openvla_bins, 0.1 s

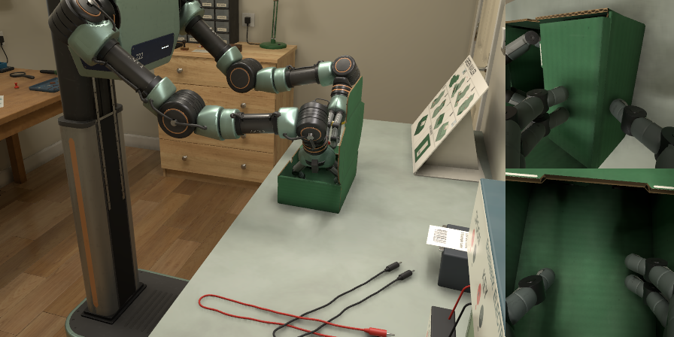R 177 35 1346, 18 60 78, 97 4 -25, 69, tips 0 -43 145, 12 42 146, -12 43 147. L 217 -61 1418, -23 94 -25, 26 30 92, 40, tips 0 29 145, 12 -29 146, -12 -28 146. Base. Camera 601, 0 -91 -41

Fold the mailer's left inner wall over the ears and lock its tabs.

128 128 128 128 128 128 150 128 128 128 128 128 128 128 128 128 128 128 128 128 128 128 51 128 128 128 128 128 128 128 128 128 128 128 128
